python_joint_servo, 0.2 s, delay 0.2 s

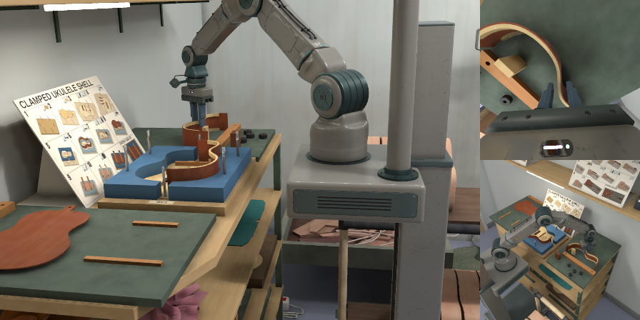R joints 41 47 4 79 -4 55 87, 538 -377 954, 0 0 -100, 84 -54 0, 25. Torso joints 565. Base. Camera 33 1357 1346, 20 -94 -28, -98 -20 -4
arm.servo_j([0.717, 0.813, 0.076, 1.376, -0.063, 0.957, 1.517])
arm.gripper.move(0.025)
torso.move(0.565)
base.move(0.000, 0.000, 0.000)

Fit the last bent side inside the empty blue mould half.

arm.servo_j([0.716, 0.812, 0.076, 1.377, -0.063, 0.958, 1.518])
arm.gripper.move(0.000)
